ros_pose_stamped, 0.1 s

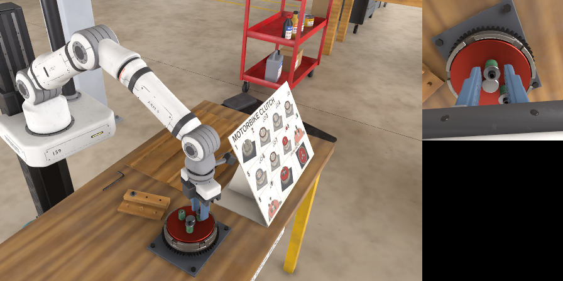R 740 83 102, -1 1 -100, 99 -15 -1, 29. Base. Camera 1215 -395 803, -56 60 -57, 72 69 3
pose: {position: {x: 0.7402, y: 0.0830, z: 0.1025}, orientation: {x: -0.759, y: -0.651, z: 0.001, w: 0.005}}
gripper: {position: 0.0294}
base: {forward: 0.0000, left: 0.0000, turn_left: 0.000}

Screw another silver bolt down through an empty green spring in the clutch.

pose: {position: {x: 0.7406, y: 0.0832, z: 0.1027}, orientation: {x: -0.560, y: -0.829, z: 0.002, w: 0.004}}
gripper: {position: 0.0288}
base: {forward: -0.0001, left: 0.0000, turn_left: 0.000}
